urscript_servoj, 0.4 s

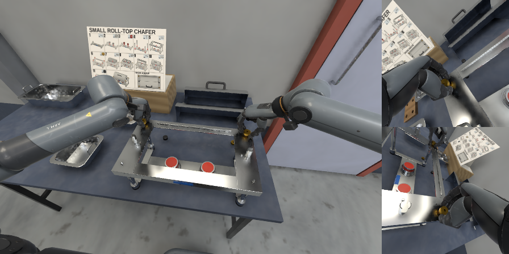R joints 53 81 -51 125 89 -50 -1, 530 -158 193, 2 0 -100, 56 83 1, 23, tips 16 28 123, 25 67 125, 6 67 124, -13 40 62. L joints 25 73 -27 129 51 -74 51, 543 248 188, -2 1 -100, -100 7 2, 21, tips 19 -29 123, 25 -65 124, 6 -69 124, -13 -41 61. Torso joints 625. Base. Camera 128 8 601, 70 8 -71, 12 -99 0
servoj([0.9201, 1.4184, -0.8979, 2.1807, 1.5558, -0.8810, -0.0157]) # right
rq_move(195) # right
set_thumb([0.016, 0.028, 0.123]) # right
set_index([0.025, 0.067, 0.125]) # right
set_middle([0.006, 0.067, 0.124]) # right
set_ring([-0.013, 0.040, 0.062]) # right
servoj([0.4331, 1.2777, -0.4626, 2.2537, 0.8817, -1.2867, 0.8868]) # left
rq_move(199) # left
set_thumb([0.019, -0.029, 0.123]) # left
set_index([0.025, -0.065, 0.124]) # left
set_middle([0.006, -0.069, 0.124]) # left
set_ring([-0.013, -0.041, 0.061]) # left
set_torso([0.625])
set_base([0.000, 0.000, 0.0000])

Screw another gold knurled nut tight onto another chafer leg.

servoj([0.9384, 1.3532, -0.8504, 2.0550, 1.8268, -0.9952, -0.4478]) # right
rq_move(248) # right
set_thumb([0.018, 0.048, 0.116]) # right
set_index([0.024, 0.055, 0.121]) # right
set_middle([0.006, 0.057, 0.121]) # right
set_ring([-0.013, 0.040, 0.063]) # right
servoj([0.4819, 1.2078, -0.5374, 2.2672, 0.7255, -1.4828, 1.1875]) # left
rq_move(255) # left
set_thumb([0.020, -0.058, 0.112]) # left
set_index([0.024, -0.053, 0.120]) # left
set_middle([0.006, -0.055, 0.119]) # left
set_ring([-0.013, -0.040, 0.062]) # left
set_base([0.000, 0.000, 0.0003])
